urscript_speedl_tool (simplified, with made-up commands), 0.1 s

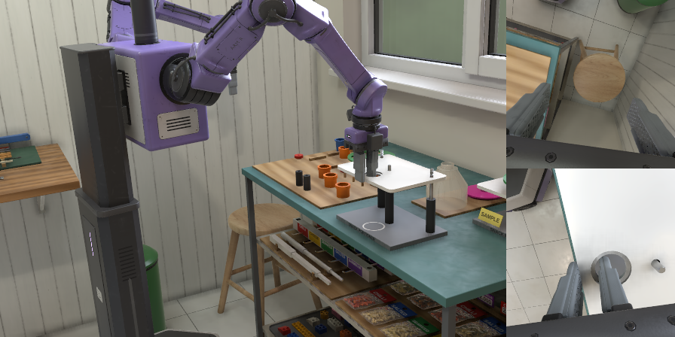R 244 479 1424, -2 100 6, 91 -1 41, 23. L -120 368 2131, 0 100 0, -51 0 86, 94. Base. Camera 634, -2 30 95, 100 7 0

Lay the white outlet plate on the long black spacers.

right: speedl(in_tool([-0.003, 0.000, 0.053, 0.00, 0.00, 0.00]), a=5)
right: rq_move(255)
left: speedl(in_tool([0.000, 0.000, 0.000, 0.00, 0.00, 0.00]), a=5)
left: rq_move(0)
set_base([0.000, 0.000, 0.00])
